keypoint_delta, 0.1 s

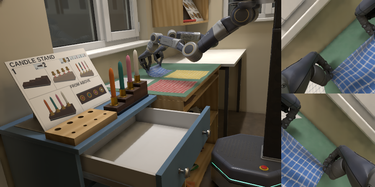R 115 303 1796, 0 100 0, -94 0 34, 0, tips 17 31 123, 22 44 123, 5 38 121, -10 43 56, -22 42 51. L 17 302 1615, 0 100 0, 79 0 -61, 0, tips 16 -31 123, 22 -44 123, 6 -43 123, -10 -43 56, -22 -42 51. Base. Camera 1121, -2 29 96, 100 8 0

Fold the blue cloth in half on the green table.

R489513507499500500499500500t501526489i496489494m499495496r500500500l500500500 L487513506499500500499500500t503472489i496510495m498510494r500500500l501501501 B500500500
